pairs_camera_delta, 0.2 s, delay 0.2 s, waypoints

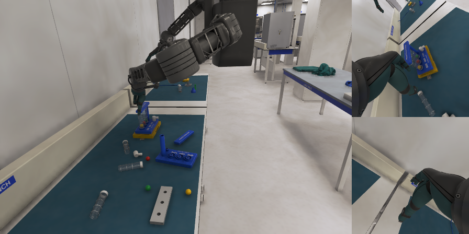R -158 -389 1561, 5 92 38, -99 -1 16, 96, tips 15 -12 123, 21 106 124, 4 106 125, -13 107 122. L -185 -34 1054, -16 93 32, 10 34 -94, 35, tips 15 -13 125, 15 -82 126, 6 -44 74, -10 -40 66. Base. Camera 555, -5 -92 -38

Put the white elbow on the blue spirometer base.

R: position x=+0 y=+0 z=+0 | L: position x=-4 y=+43 z=-39 rotation rx=+1.3 ry=+24.8 rz=+16.1 grip=-1 thumb thumb_x=+0 thumb_y=+0 thumb_z=+0 index index_x=+0 index_y=+1 index_z=-1 middle middle_x=+0 middle_y=+0 middle_z=+0 ring ring_x=+0 ring_y=+0 ring_z=+0 | base forward=+0 left=+0 turn_left=+0.0
